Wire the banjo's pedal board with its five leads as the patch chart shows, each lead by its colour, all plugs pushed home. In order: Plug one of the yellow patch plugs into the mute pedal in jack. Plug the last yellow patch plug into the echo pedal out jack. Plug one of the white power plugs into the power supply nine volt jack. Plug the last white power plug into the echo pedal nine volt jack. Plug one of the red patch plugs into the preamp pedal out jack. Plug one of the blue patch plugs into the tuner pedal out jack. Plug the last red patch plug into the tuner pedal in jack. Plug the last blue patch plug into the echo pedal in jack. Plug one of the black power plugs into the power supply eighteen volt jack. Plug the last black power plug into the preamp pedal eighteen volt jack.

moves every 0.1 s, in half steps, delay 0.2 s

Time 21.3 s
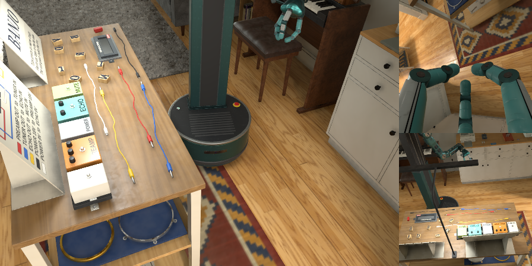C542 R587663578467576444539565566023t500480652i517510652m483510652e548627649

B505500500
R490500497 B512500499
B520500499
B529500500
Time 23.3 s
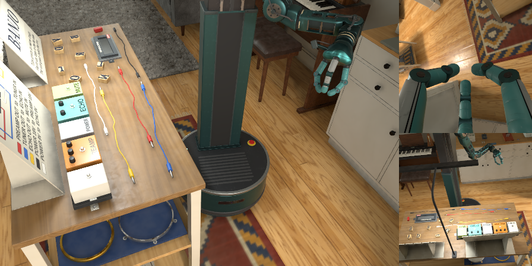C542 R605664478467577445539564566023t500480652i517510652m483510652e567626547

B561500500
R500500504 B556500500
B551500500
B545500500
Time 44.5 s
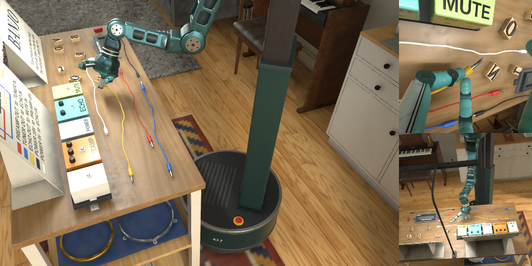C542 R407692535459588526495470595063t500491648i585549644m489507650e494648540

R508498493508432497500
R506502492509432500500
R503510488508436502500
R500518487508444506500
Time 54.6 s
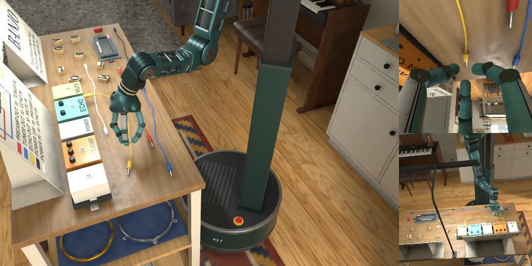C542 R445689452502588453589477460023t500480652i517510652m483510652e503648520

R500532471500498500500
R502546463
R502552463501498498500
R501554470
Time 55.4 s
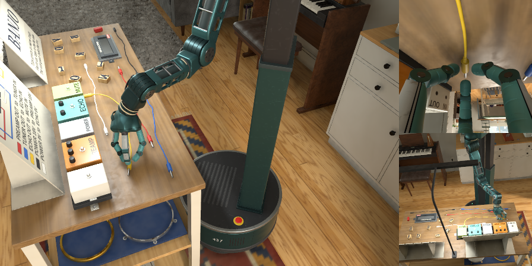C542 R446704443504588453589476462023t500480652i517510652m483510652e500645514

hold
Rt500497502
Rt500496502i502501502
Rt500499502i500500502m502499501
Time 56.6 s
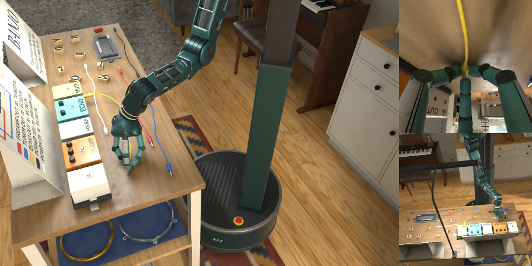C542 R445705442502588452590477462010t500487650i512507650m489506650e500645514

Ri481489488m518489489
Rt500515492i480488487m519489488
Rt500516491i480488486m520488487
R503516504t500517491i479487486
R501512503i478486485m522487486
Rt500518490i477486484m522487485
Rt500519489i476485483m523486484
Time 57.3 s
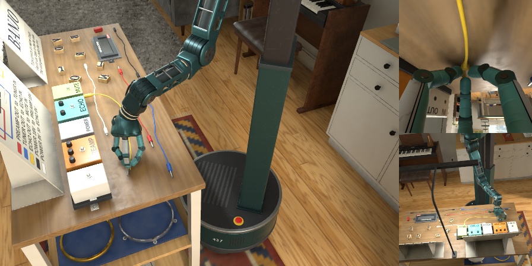C542 R445705442503588452590477462009t500487650i511507650m489506651e500645514

R503512504t500520488i476485482m524486483
Rt500521488i476485482m525485482
Rt500521487i475484481m525485481
Rt500522487i475484480m526484480
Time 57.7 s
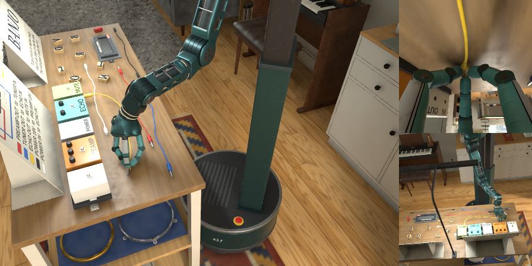C542 R445705442503588452590477462008t500487650i510506650m489506651e500645514

Rt500522486i474483479m526484479
Rt500523486i473483478m527483478
Rt500524485i472482477m528483477
Rt500524484i472482476m529483476
Rt500525484i471481475m529482475
Rt500526483i470481474m530482474
Rt500526482i470480472m531481473
Rt500527482i469480472m531481472
Rt500527481i468479470m532480471
Rt500528481i468479469m533480470
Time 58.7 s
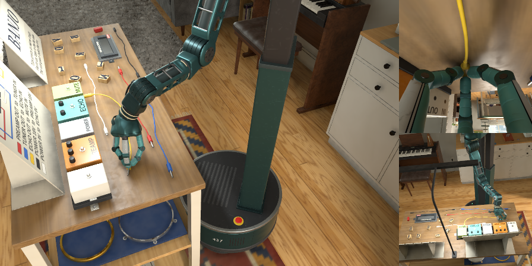C542 R445705442503588452590477462007t500488650i510506650m490506651e500645514

Ri466480469m518489486
Rt500525483m491505499
Ri466480468m486508503
Rm479512507
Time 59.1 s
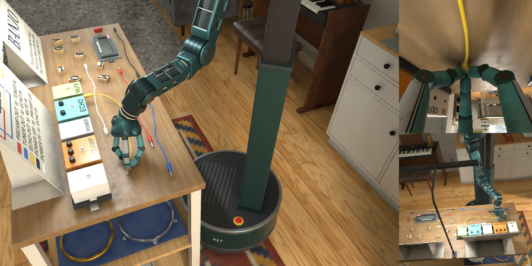C542 R445705442503588452590477462006t500490649i511506650m490506650e500645514

Rt500524483m479512506
Rm478512504
Rt500524484m478513502
Rt500523484i465480467m478513500
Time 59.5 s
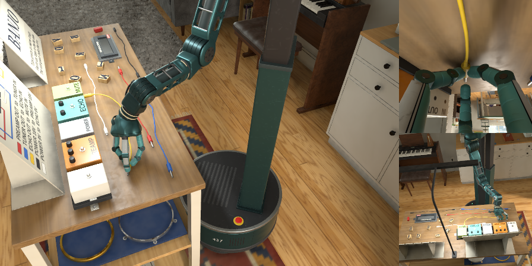C542 R445705442503588452590477462024t500490648i511506650m466520657e500645514

Rm478513497
Rm478513495
Rm478513493
Rt500523485i464480466m479512491
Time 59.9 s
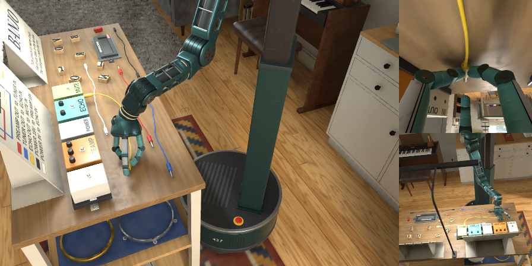C542 R445705442503588452590477462045t500490648i511506650m439535656e500645514

hold
R500508504501500498500
R495480515
R486448529500502500500
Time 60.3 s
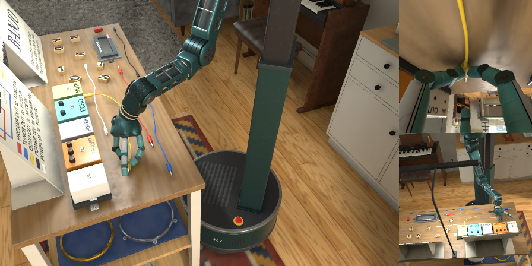C542 R445705442503588452590477462060t500490649i511506650m419547647e500645514

R477420547499508502500
R473418569500518500500
R469426587501532498500
R466438599501544498500
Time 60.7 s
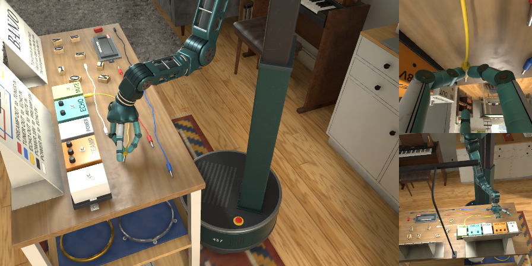C542 R441691451500588452587477457061t500490649i511506650m418547647e501647519

R463454604501554498500
R461466610501560498500
R461480614501564498500
R460490616501566498500
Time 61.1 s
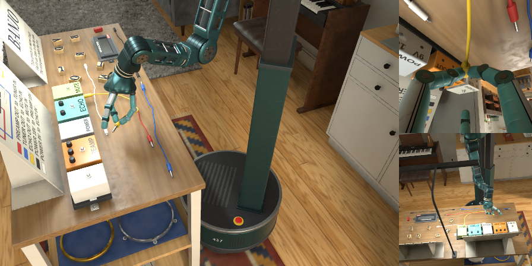C542 R434680473484588455566476429061t500490649i511506650m418547647e502649525

R460504616503568499500
R458516615503568499500
R456530610503566499500
R456544605500562500500
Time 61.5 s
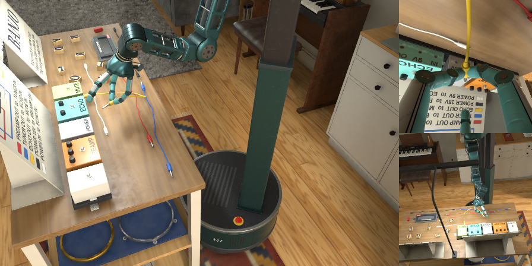C542 R425679497466588467527476407061t500490649i511506650m418547647e502650530

R460562587502546501500
R466572566503528499500
R475570539503514499500
R482558518500504500500
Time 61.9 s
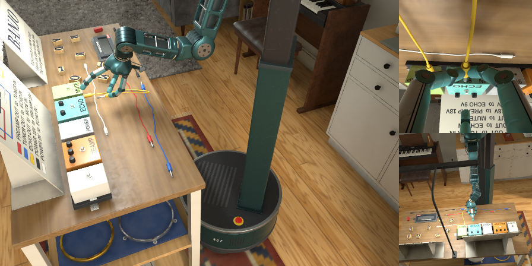C542 R417691515457588481495476403061t500490649i511506650m418547647e500650533

R491536505
hold
hold
R501502498
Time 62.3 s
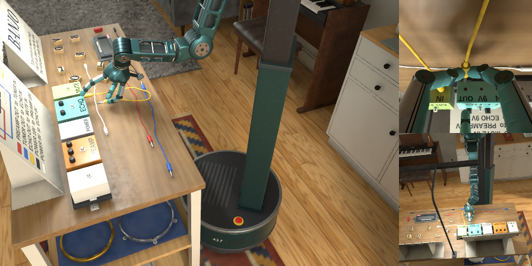C542 R414698518457588481493476403061t500490649i511506650m418547647e500650534

R497502496
R480500490502500501500
R463496484
R463496484
R473498487
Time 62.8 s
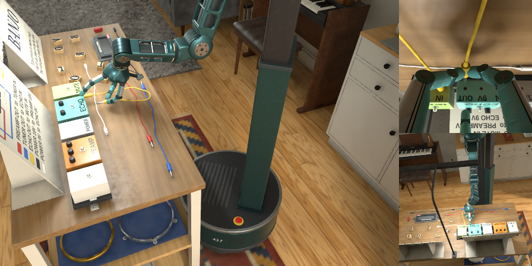C542 R412698517457588482493477403061t500490649i511506650m418547647e496648532

R482500491
R484500492
R487502494
R487502494
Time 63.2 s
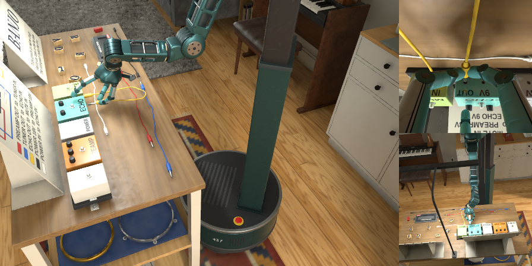C542 R407697514457588482493477403061t500490649i511506650m418547647e492646530

hold
hold
R500504500
hold
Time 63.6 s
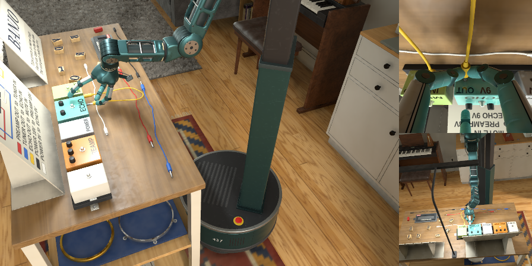C542 R405697513457588482493477403061t500490649i511506650m418547647e490646530

R497504501
R492504498
R487502496
R481502493499502502500
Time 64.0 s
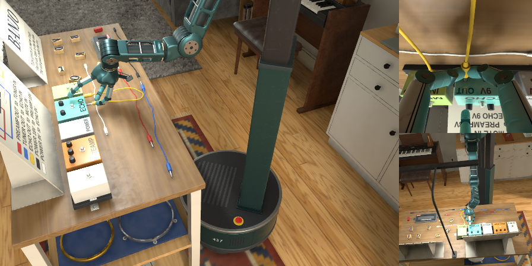C542 R404697513457588482493477403061t500490649i511506650m418547647e490646530

R479502492
R478502491
R479502492
R477500491
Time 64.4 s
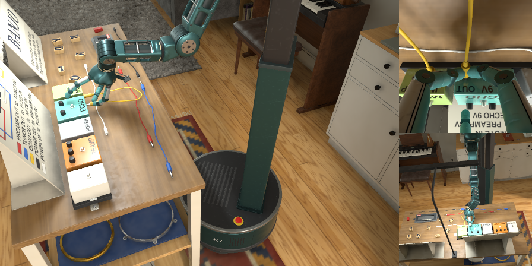C542 R402697513457588482492477403061t500490649i511506650m418547647e487644529

R476502491498500504500
hold
hold
hold
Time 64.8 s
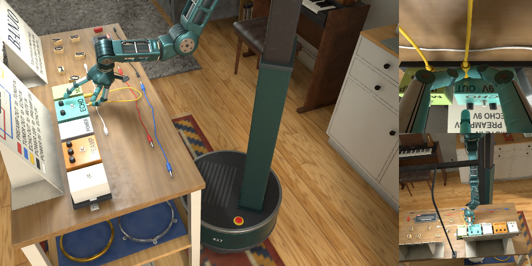C542 R401697512457588482492476403061t500490649i511506650m418547647e485643528

R477504489
R473504487500500504500
R469504485
R468504484
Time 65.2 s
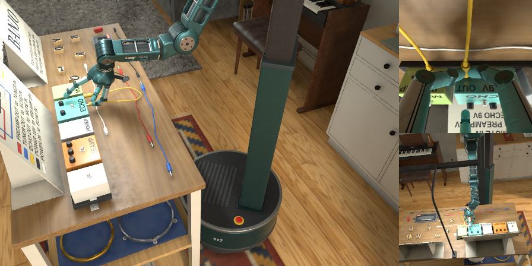C542 R401697512456588482492476403061t500490649i511506650m418547647e484642527

R466504484
R468506484
R468506484
R468506487498500504500
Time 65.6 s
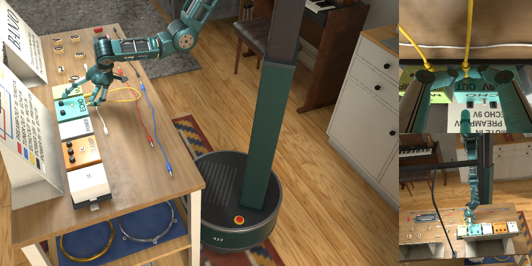C542 R400697512456588482493476403061t500490649i511506651m418547647e481640525

hold
R474504490
hold
hold
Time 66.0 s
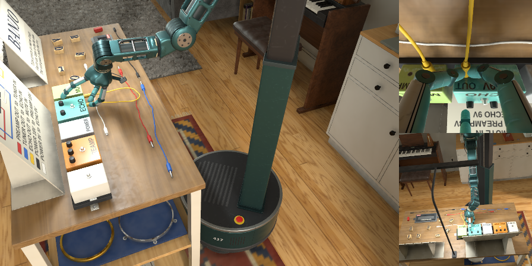C542 R399697511456588482493476403061t500490649i511506651m418547647e480640525

R480504490
R486504493501500503500
R491504496
R495504497500500500500
R496504498
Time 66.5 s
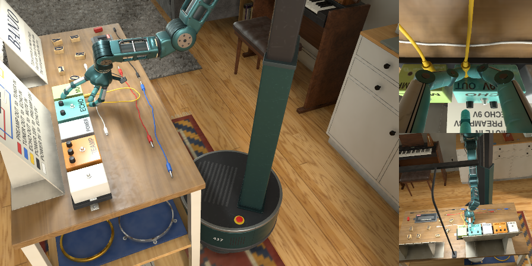C542 R399697511455588482493477403061t500490649i511506651m418547647e481640525

hold
hold
Rt500507495i479488483m486508490
Rt500488500i509505499
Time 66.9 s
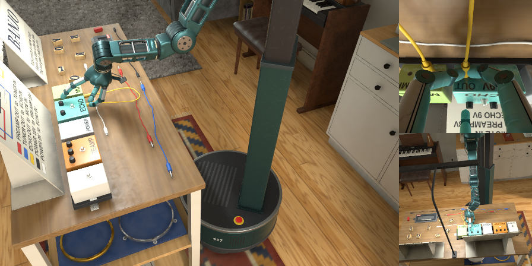C542 R399697511456588483493477403061t500490649i511506650m418547647e483642527

Rt500485499
Rt500484499i509505498
Rt500493502i509505501m498501498
Rt500502504i503502503m497502498
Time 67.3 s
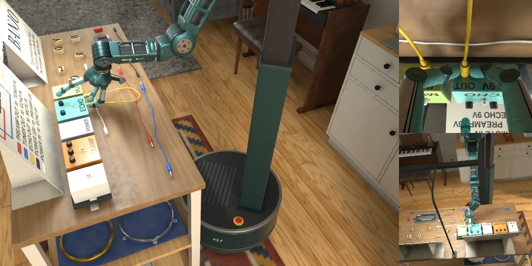C542 R398697511456588482493477403086t500476648i517510649m405555637e485643528

Rt500505504i500500504m497502498
Rm497502498
hold
hold
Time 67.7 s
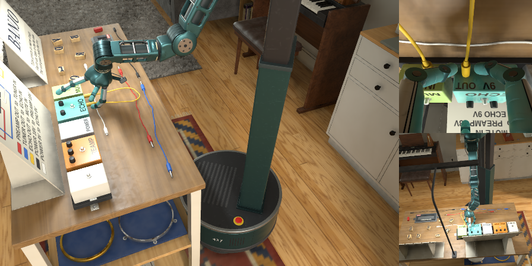C542 R399697511455588482493476403090t500478652i520512652m401557635e485643528

hold
Rt500500501
R500496500t500495500i503502500m526485517
R507468499t500495500m534480518
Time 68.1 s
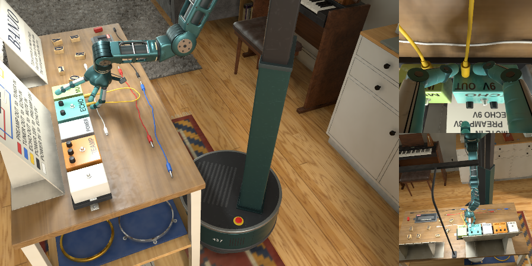C542 R399697511455588482493476403089t500479652i519511652m400557634e485643528

R517438497500498500500t500496500m532481514
R533416487500488500500m519489504
R544414477501472498500m513492501
R545436466501452498500m512493500
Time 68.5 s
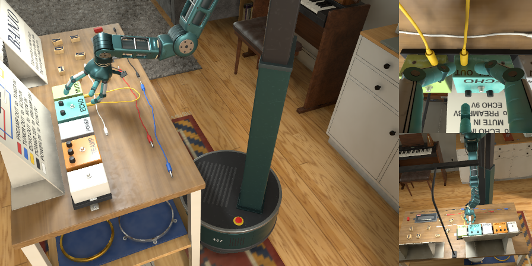C542 R402686510456588480496476403068t500474652i522513652m436537652e487644528

R539466461501436498500m512493500
R531490459501428498500m512493500
R527502462501428498500m512493501
R524512463501428498500m511493501
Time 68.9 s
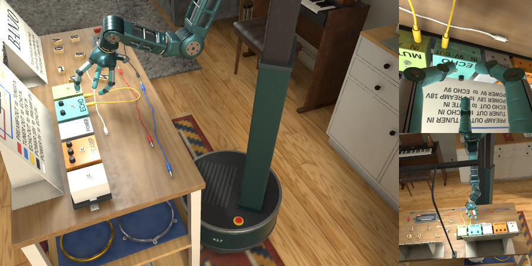C542 R411676502468588465534477409057t500474652i522513652m450529652e492647529

R523520462501430498500m511494500
R521530466503432499500m510494500
R517536468502438501500m511494500
R512542475500454500500m510494500
